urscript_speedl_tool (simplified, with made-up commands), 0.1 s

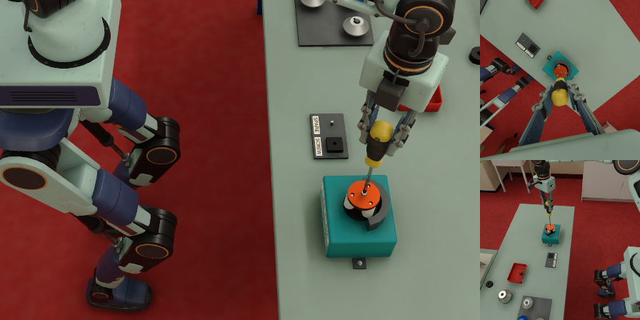R 219 838 582, -1 100 1, 86 1 -51, 31. Base. Camera 1891, 0 84 54, 100 -1 0

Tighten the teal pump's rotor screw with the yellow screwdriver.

speedl(in_tool([0.008, -0.004, 0.000, -0.05, 0.04, 2.06]), a=5)
rq_move(213)
set_base([0.000, 0.000, 0.00])
